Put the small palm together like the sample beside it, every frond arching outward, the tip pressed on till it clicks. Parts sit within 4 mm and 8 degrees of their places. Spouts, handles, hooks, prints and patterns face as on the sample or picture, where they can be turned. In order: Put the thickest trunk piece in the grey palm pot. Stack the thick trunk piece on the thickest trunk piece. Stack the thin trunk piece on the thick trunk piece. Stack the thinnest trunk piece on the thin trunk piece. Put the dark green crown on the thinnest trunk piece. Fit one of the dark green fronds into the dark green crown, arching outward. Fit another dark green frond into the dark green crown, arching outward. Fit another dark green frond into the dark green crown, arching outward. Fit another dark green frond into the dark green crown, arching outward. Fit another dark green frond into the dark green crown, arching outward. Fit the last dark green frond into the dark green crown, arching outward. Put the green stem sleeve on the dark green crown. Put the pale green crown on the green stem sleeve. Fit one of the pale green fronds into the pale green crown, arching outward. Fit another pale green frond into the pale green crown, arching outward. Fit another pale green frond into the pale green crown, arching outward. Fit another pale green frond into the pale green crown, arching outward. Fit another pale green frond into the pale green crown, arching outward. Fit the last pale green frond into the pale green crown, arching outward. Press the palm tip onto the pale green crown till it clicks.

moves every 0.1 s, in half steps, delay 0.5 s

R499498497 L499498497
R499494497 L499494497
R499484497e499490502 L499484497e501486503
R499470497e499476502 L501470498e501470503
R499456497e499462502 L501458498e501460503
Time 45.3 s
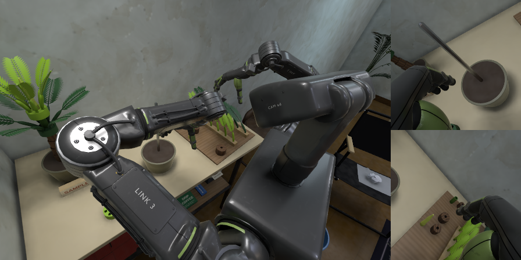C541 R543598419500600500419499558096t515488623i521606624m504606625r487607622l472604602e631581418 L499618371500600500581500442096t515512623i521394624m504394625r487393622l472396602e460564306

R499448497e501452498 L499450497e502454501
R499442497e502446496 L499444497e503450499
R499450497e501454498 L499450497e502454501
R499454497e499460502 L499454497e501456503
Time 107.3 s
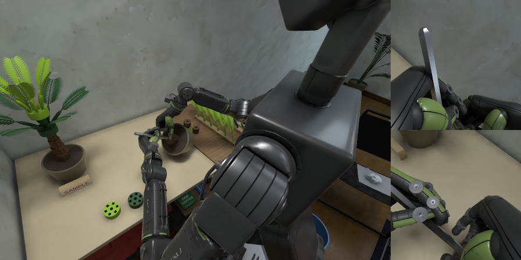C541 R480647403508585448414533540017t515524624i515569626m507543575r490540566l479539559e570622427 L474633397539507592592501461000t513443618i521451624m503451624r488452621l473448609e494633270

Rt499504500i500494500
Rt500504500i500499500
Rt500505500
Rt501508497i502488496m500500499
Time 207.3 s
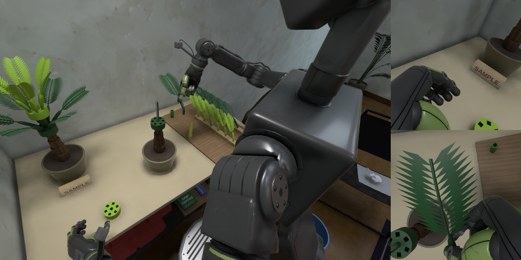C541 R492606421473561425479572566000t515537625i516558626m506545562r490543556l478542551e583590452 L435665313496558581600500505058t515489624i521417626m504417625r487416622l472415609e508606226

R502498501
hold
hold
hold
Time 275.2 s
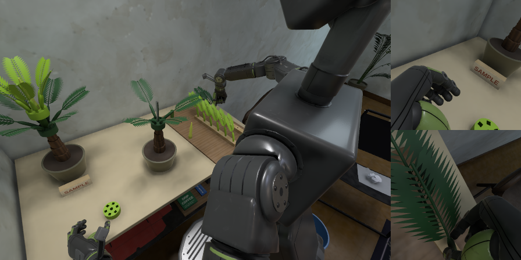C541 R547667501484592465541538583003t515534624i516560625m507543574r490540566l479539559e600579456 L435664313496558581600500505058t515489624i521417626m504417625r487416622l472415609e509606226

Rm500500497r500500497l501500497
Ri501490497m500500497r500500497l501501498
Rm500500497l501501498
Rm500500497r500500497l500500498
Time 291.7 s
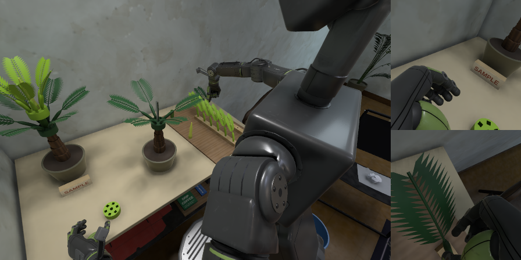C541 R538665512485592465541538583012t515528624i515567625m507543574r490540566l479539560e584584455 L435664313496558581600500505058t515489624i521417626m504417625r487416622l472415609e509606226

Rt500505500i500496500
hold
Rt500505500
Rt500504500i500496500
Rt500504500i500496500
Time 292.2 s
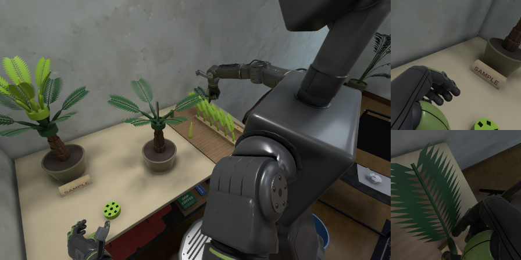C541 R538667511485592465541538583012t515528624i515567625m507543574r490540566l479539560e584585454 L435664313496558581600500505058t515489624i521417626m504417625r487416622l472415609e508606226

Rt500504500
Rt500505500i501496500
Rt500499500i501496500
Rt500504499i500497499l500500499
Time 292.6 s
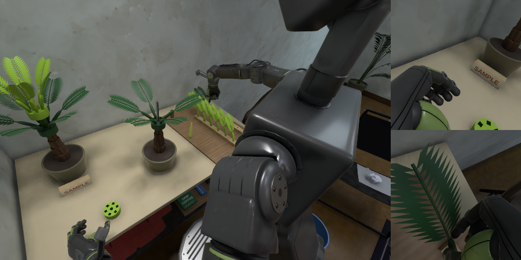C541 R538667511485592465541538583006t515532624i515563625m507543574r490540566l479539560e584585454 L435664313496558581600500505058t515489624i521417626m504417625r487416622l472415609e508606226

Rt501508497i501493497m500500498r500500498l500501498
Rt501513495i501491496m500500497r500500497l501500497
Rt501512496l501501497
Ri502490497m500500497r500500497
Rm500500497r500500497l501500497
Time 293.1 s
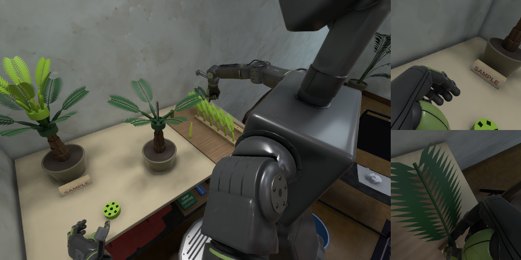C541 R538667511485592465541538583001t515535625i516560626m507543574r490540566l479539560e584585454 L435664313496558581600500505058t515489624i521417626m504417625r487416622l472415609e508606226

Rm500500497l500500498
R501494498m500500497r500500497l500500498
R501484498m500500497l500500498e503486503
R503470499
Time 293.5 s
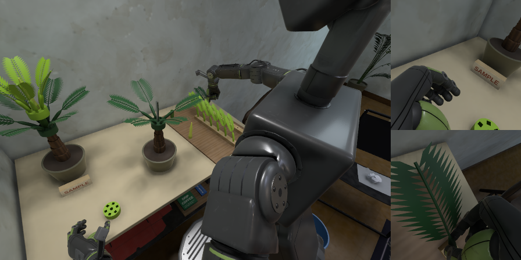C541 R538667511485592465541538583000t515537624i516559625m507544571r490540564l479539557e584585454 L435664313496558581600500505058t515489624i521417626m504417625r487416622l472415609e508606226

R503462499m500500497r500501497l500501498
R503462497498496499500
R503450493500488500500
R505442485500478500500t502510497m500501498r500501499l500501499
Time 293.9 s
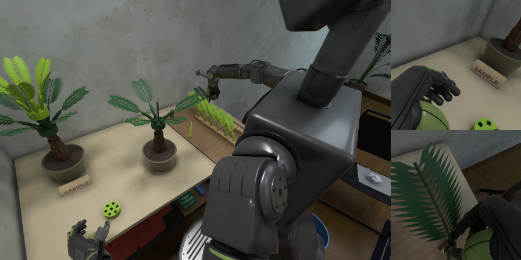C541 R538667511485592465541538583000t515537624i516559625m507544568r490540561l479540555e584585454 L435664313496558581600500505058t515489624i521417626m504417625r487416622l472415609e508606226

R506440476499464502500
R505444469499454502500
R504450467500450500500r499501499
R499456467500448500500
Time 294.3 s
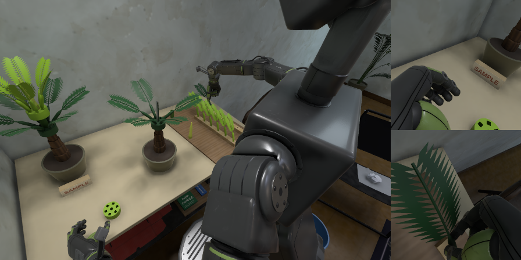C541 R538660511485592465540538583000t515537624i516559625m507544565r490541558l478540552e587581456 L435664313496558581600500505058t515489624i521417626m504417625r487416622l472415609e509606226

R497462466499446502500e530478500
R495464465499446502500
R495466465499446502500
R492466464497448501500
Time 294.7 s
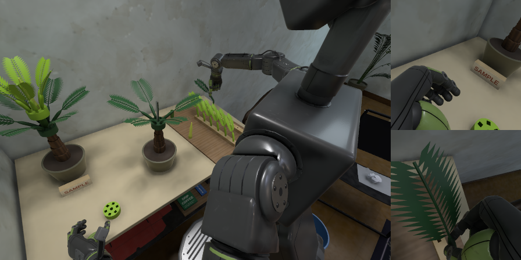C541 R539648507494592462518538591000t515537624i516559625m507545563r490542557l478541551e597574457 L435664313496558581600500505058t515489624i521417626m504417625r487416622l472415609e509606226

R489468465500448500500
R487470464500446500500
R485470463499446502500
R484470462499446502500
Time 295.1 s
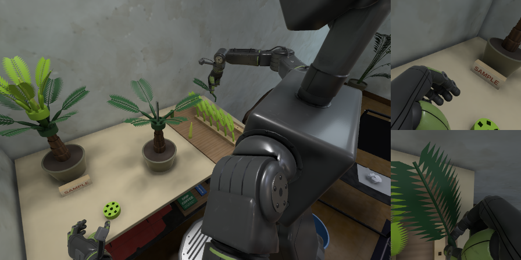C541 R539640500509593463480538590000t516537624i516559625m507545563r490542556l478541551e604570457 L435664313496558581600500505058t515489624i521417626m504417625r487416622l472415609e509606226

R484472462500448500500
R481474463500448500500
R479474463497446501500e490488502
R479476463497446501500
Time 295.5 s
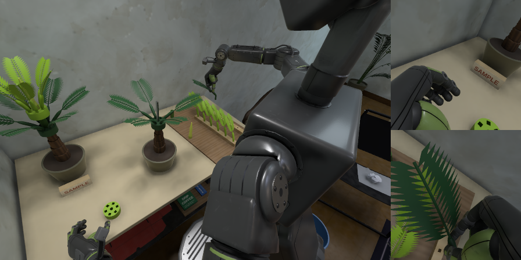C541 R537633492523592470446538575000t516537624i516559625m507545563r490542556l478541551e608568456 L435664313496558581600500505058t515489624i521417626m504417625r487416622l472415609e509606226

R478476464499448502500
R478476464500448500500
R477476464500446500500
R475478463499446502500
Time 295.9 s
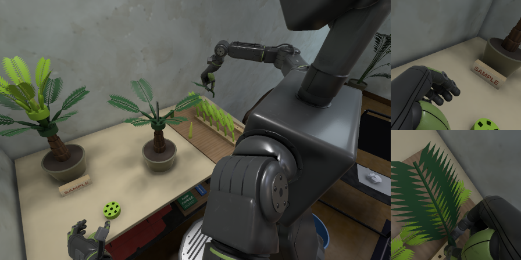C541 R533627485533593481421538548000t516537624i516559625m507545563r490542556l478541551e608567456 L435664313496558581600500505058t515489624i521417626m504417625r487416622l472415609e509606226

R477478464499448502500
R477480464500446500500
R476480465500446500500
R474480465498448499500e464492502
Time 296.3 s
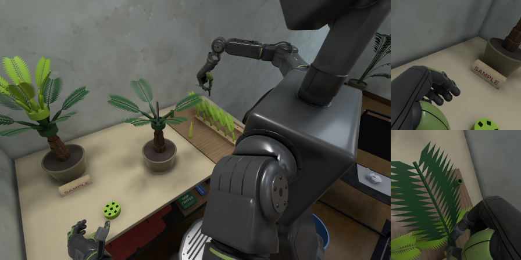C541 R528622477538593495408538512000t516537624i516559625m507545563r490542556l478541551e604566457 L435664313496558581600500505058t515489624i521417626m504417625r487416622l472415609e509606226

R476482465498448499500e465492500
R476482465500446500500e462494501
R476482465499446502500e463496499
R476482465499448502500e462494497
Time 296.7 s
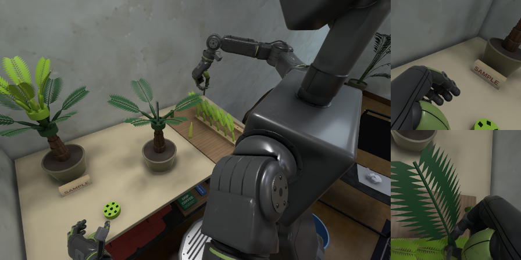C541 R523619471536593509410537479000t516537624i516559625m507545563r490542556l478541551e599566458 L435664313496558581600500505058t515489624i521417626m504417625r487416622l472415609e509606226

R476484465500448500500e460494496
R476484465498446499500e457494494
R476484465498448499500
R475484467500448500500
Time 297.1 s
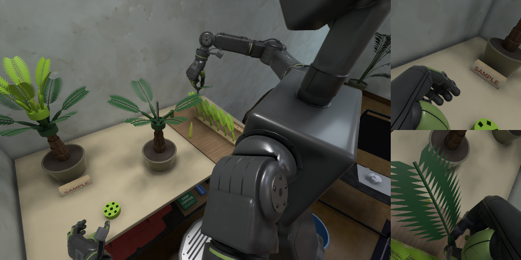C541 R516614463529593524429538441000t516537624i516559625m507545563r490542556l478541551e591564458 L435664313496558581600500505058t515489624i521417626m504417625r487416622l472415609e509606226

R475486467500446500500
R478486466500446500500
R478486466500448500500
R477486468500448500500
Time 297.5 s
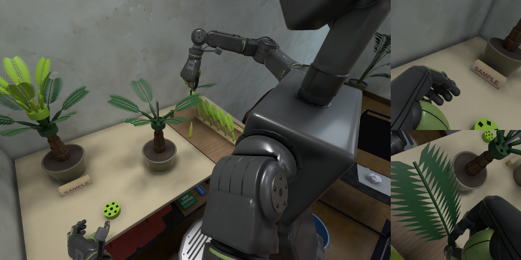C541 R510611456517593533458537417000t516537624i516559625m507545563r490542556l478541551e582563457 L435664313496558581600500505058t515489624i521417626m504417625r487416622l472415609e509606226

R475488467500446500500e461490485
R477488468500448500500e459490484
R478488466500448500500e461492483
R478490466500446500500e464492482
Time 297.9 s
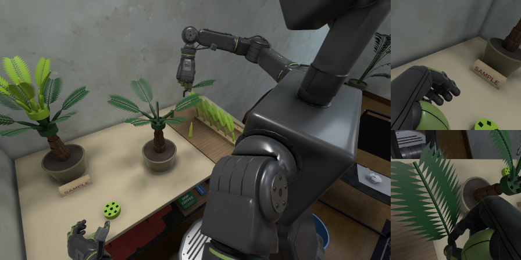C541 R503608449503593537495537407000t516537624i516559625m507545563r490542556l478541551e573562455 L435665313496558581600500505058t515489624i521417626m504417625r487416622l472415609e509606226

R479490467500446500500t503510497r500501500e462488481
R479488467500448500500e465476480
R479490467500448500500e468476479
R479492467498448499500e468476478
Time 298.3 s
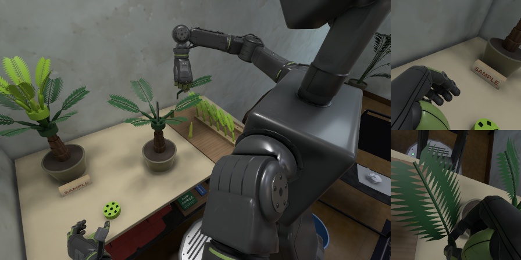C541 R497606441489593536532537413000t516537624i516559625m507545563r490542556l478541551e564561452 L435664313496558581600500505058t515489624i521417626m504417625r487416622l472415609e509605226

R480490465499448502500e470474478
R481490463499448502500e475474478
R480492456500446500500e468474473
R478492451500448500500e465476470
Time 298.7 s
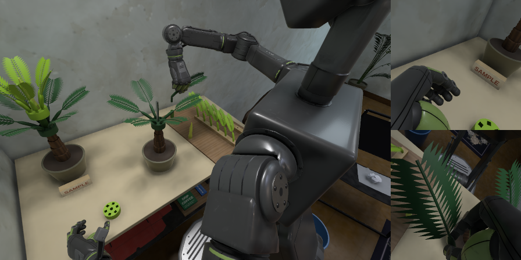C541 R491604434476593528564537433000t517537624i516559625m507545563r490543556l478541551e556557448 L435664313496558581600500505058t515489624i521417626m504417625r487416622l472415609e509605226

R477492448500456500500t500510497i501489496e466480468
R480496450500468500500e469494471
R488494458500478500500
R494498469500486500500
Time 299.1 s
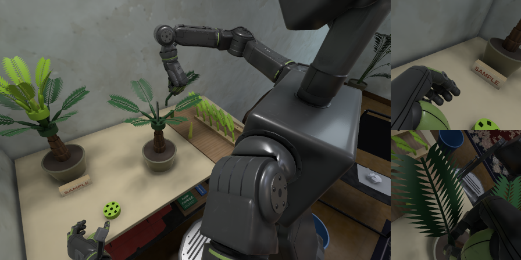C541 R485602425466593516585537463000t517537624i516559625m507545563r490543556l478541551e549552443 L435665313496558581600500505058t515489624i521417626m504417625r487416622l472415609e509606226

R498500484
R502498494
R504498500499500502500
hold
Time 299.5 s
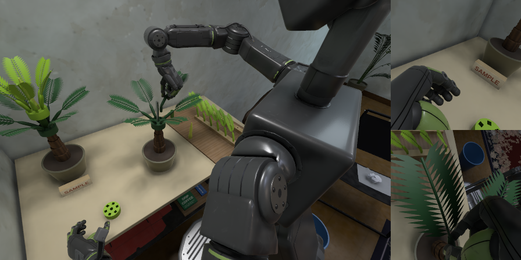C541 R480601414463593504593537493000t517536624i516558625m507545563r490543556l478541551e542548436 L435665313496558581600500505058t515489624i521417626m504417625r487416622l472415609e509606226

hold
hold
hold
R504498502
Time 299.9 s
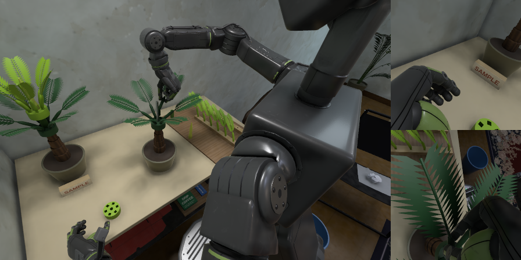C541 R479601409463593502593537499000t517536624i516558625m507545563r490543556l478541551e540548434 L435665313496558581600500505058t515489624i521417626m504417625r487416622l472415609e509606226

hold
hold
R504498502t500511497
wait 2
R503500503501496498500t500513496i502487496
R502502505503492499500t500513495i502487495
R501504503503488497500
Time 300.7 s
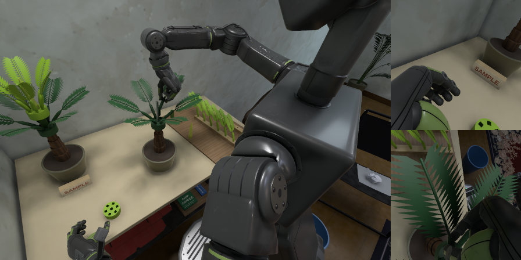C541 R479601409463593502593537499000t517536624i516558625m507545563r490543556l478541551e540548435 L435665313496558581600500505058t515489624i521417626m504417625r487416622l472415609e509606226

R502504501503488497500
R502504501503490497500
R504506502503492499500
hold
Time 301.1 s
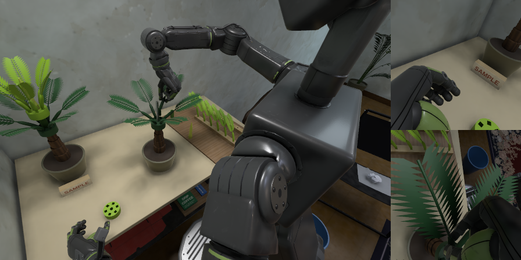C541 R479601410463593502593537500000t516537624i516559625m507545563r490543556l478541551e540548435 L435665313496558581600500505058t515489624i521417626m504417625r487416622l472415609e509606226

hold
hold
R503498499499508502500
R503500499498512504500
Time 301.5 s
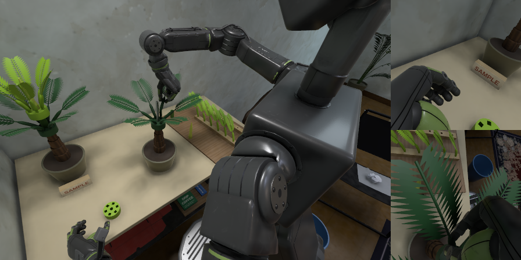C541 R478602410465594501593535508000t516536624i516558625m507545563r490543556l478541551e539549434 L435665313496558581600500505058t515489624i521417626m504417625r487416622l472415609e509606226

R503500499498510504500
R504502500
R504506500
R503508499
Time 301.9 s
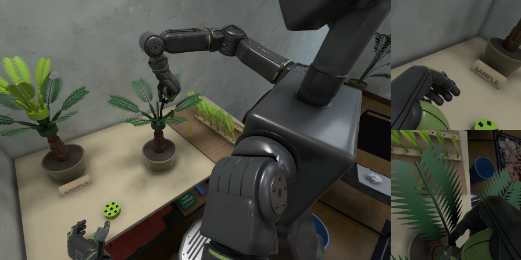C541 R479603410465594501593535511000t515536624i516558625m507545563r490543556l478541551e539549434 L435665313496558581600500505058t515489624i521417626m504417625r487416622l472415609e509606226

R501508498498498499500
R500506496
R502506496
R502506496
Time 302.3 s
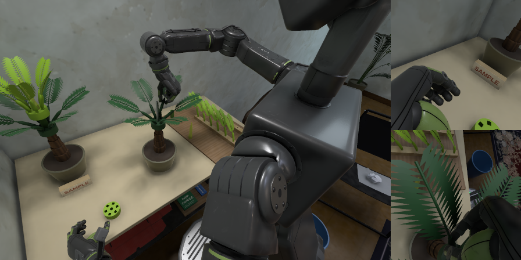C541 R479604410463593503593536504000t515536624i516558625m507545563r490543556l478541551e540550434 L435665313496558581600500505058t515489624i521417626m504417625r487416622l472415609e509606226

hold
hold
R502508496t501517494i503485494
R502512496t502522491i504480491
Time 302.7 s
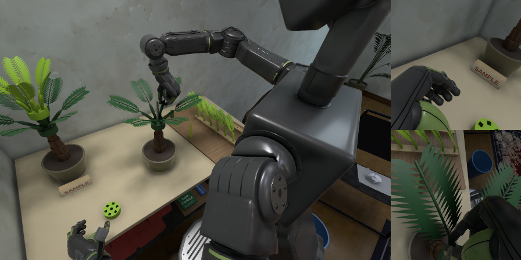C541 R478606409464593502593536505000t516536624i516558625m507545563r490543556l478541551e539551434 L435665313496558581600500505058t515489624i521417626m504417625r487416622l472415609e509606226

R502516496t501523491i504479491e500504500
R503518497e500504500
R503518497e498508499
R502518496t502523491e500510500
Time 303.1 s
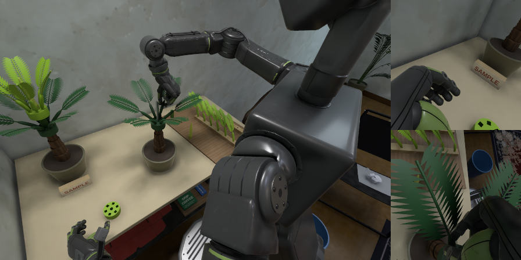C541 R478606409464593502593536505000t516536624i516558625m507545563r490543556l478541551e539551434 L435665313496558581600500505058t515489624i521417626m504417625r487416622l472415609e509606226

R500514496
R501510494
hold
hold
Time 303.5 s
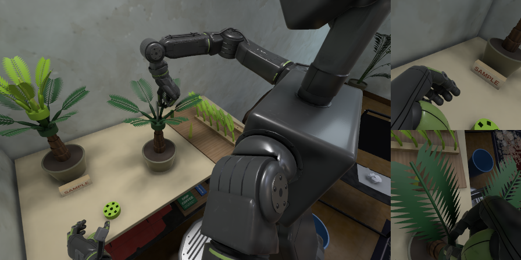C541 R478609409464593502593536505000t516537624i516557624m507545563r490543556l478541551e539552434 L435664313496558581600500505058t515489624i521417626m504417625r487416622l472415609e509606226

R501504498
R503502499
R503502499
hold
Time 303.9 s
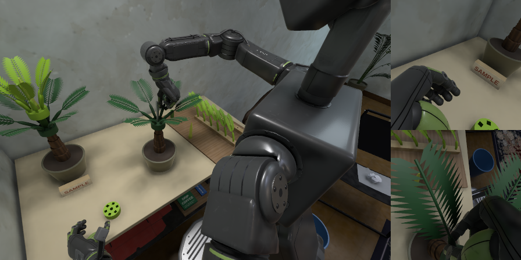C541 R478610409464593502593536505000t516537624i516557624m507545563r490543556l478541551e538553434 L435664313496558581600500505058t515489624i521417626m504417625r487416622l472415609e509606226

R503502499
hold
R502498501
hold
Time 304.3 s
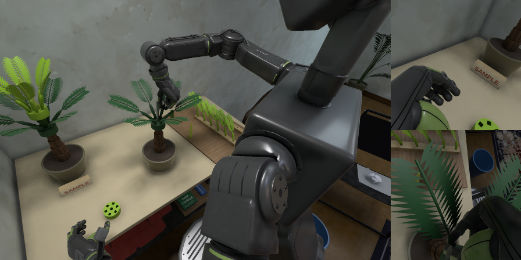C541 R478610409464593502593536505000t516537624i516558625m507545563r490543556l478541551e539553434 L435665313496558581600500505058t515489624i521417626m504417625r487416622l472415609e509606226

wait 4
R502498501
hold
Rt501521491
Rt500510497i501490497
Rt500499500i500501500
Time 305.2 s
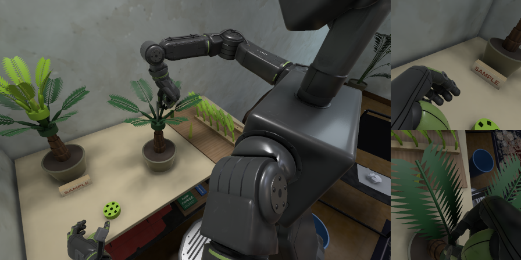C541 R478610409464593502593536505000t516537624i516558625m507545563r490543556l478541551e539553434 L435665313496558581600500505058t515489624i521417626m504417625r487416622l472415609e509606226

Rt500497500i500502500
Rt500496500i500504500
Rt500492500i499507500m500499503r500499502l500499501
Ri499507500m500500504r501497504l501497503
Ri499504500m500497506r500498506l501498505
Rm500499506r500499504l501499503
R509490500m499500504r500500503l500500502
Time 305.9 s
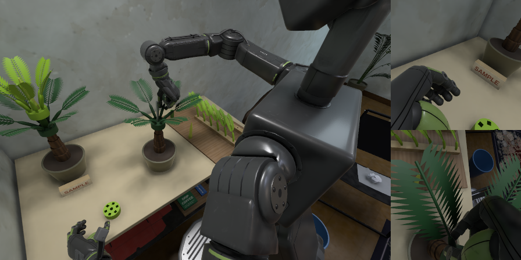C541 R478610409464593502593536505002t515535624i516560625m507545563r490543556l478541551e539553434 L435665313496558581600500505058t515489624i521417626m504417625r487416622l472415609e509606226

R514476497m499501504r500500502l500500502
R516468498m500501504r500500502
R516468498m500500502r500500502
R513476499m500500502r500500502l501500502
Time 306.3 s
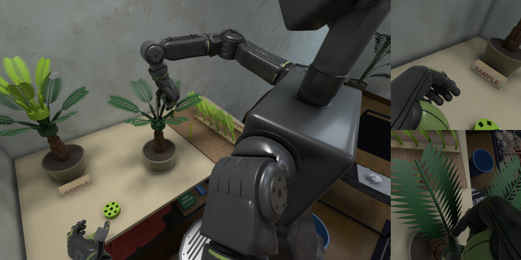C541 R478610409464593502593536505012t515528624i515567625m507544567r490540560l479539554e539553434 L435665313496558581600500505058t515489624i521417626m504417625r487416622l472415609e509606226

R506488501m500500501r500500502
hold
Rl500500501
Rt500498500i500502500
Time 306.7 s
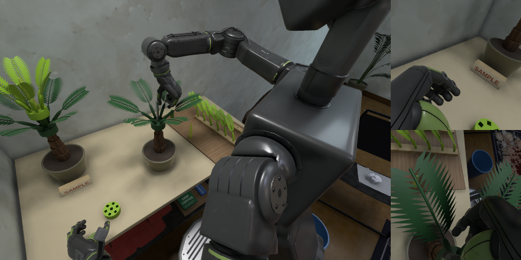C541 R480606409464593502593536505013t515527624i515567625m506543572r490540563l478539557e540551435 L435665313496558581600500505058t515489624i521417626m504417625r487416622l472415609e509606226

R506488501500502500500t500494500i500505500
R507470503500506500500
R507450509500514500500e505462493
R505434519498526499500e508448491
